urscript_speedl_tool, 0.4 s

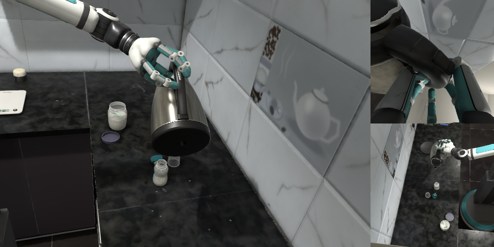R 31 350 743, 86 33 -38, -9 -65 -76, 37, tips 0 -8 139, 26 -14 145, 13 18 152, -30 39 148, -10 -3 146. Camera 854, 7 55 83, 99 -12 0

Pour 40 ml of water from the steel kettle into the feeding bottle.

speedl(in_tool([0.037, -0.094, -0.044, 0.03, 0.03, -0.01]), a=5)
rq_move(220)
set_thumb([0.000, 0.000, 0.000])
set_index([0.000, 0.000, 0.000])
set_middle([0.000, 0.000, 0.000])
set_ring([0.000, 0.000, 0.000])
set_little([0.000, 0.000, 0.000])
